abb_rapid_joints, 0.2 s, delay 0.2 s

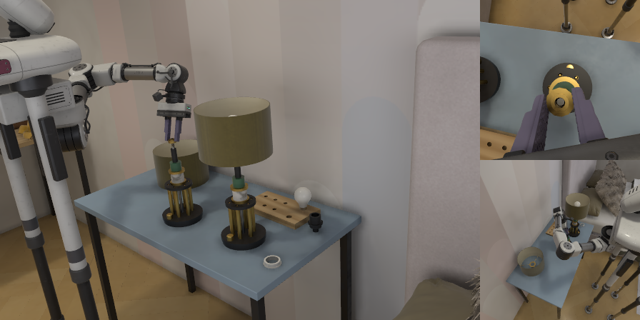R joints -55 107 82 119 -130 -91 -86, 571 -76 312, -35 -13 -93, -36 93 1, 27. Torso joints 669. Base. Camera -366 -1367 802, 65 67 -35, 69 -72 -8
MoveAbsJ [-55.4,106.8,82.3,119.0,-130.1,-90.6,-85.6], vmax, fine, tool0;
g_MoveTo 26.9;
Set_torso [669.5];
Set_base [0.0,0.0,0.0];

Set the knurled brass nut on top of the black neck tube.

MoveAbsJ [-55.3,106.4,83.0,119.3,-129.3,-90.1,-85.6], vmax, fine, tool0;
g_MoveTo 0.2;
